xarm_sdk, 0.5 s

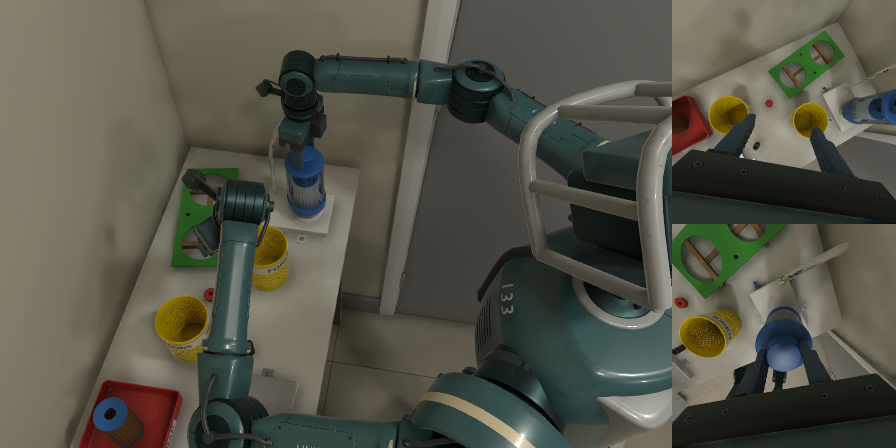R 615 -131 213, -1 0 -100, 30 -95 0, 43. L 570 127 267, 42 -8 -91, -19 -98 0, 76. Base. Camera 89 439 1106, 34 -44 -83, -78 -62 1
right.set_servo_cartesian([615.4, -131.1, 213.4, -179.9, 0.7, 17.4])
right.set_gripper_position(329)
left.set_servo_cartesian([569.6, 127.1, 266.7, -179.9, -25.2, -10.8])
left.set_gripper_position(591)
base.move(0.0, 0.0, 0.0)

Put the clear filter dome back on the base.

right.set_servo_cartesian([614.8, -130.8, 203.7, -179.8, 0.6, 17.4])
right.set_gripper_position(254)
left.set_servo_cartesian([569.4, 127.1, 266.8, -179.9, -25.2, -10.8])
